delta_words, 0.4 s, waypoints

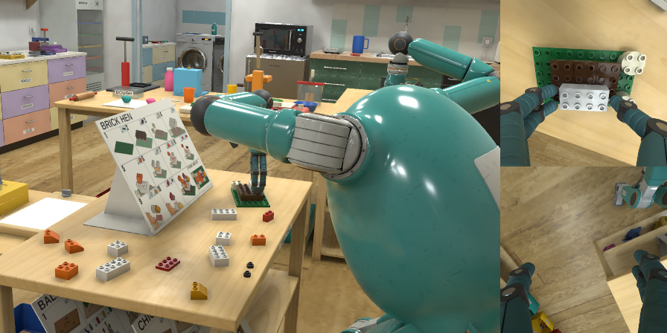R 449 307 1647, -1 100 0, -61 -1 -79, 126, tips 0 -75 146, 12 74 147, -12 74 147. L 41 481 1513, 0 100 -1, -13 1 99, 69, tips 0 44 145, 12 -42 146, -12 -42 146. Base. Camera 1251, 1 28 96, 100 -5 0

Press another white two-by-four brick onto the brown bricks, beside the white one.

R right 0 L left 20 up 36 near 42 cw 13 open 11t500506500i500494500m500494500 B500500500
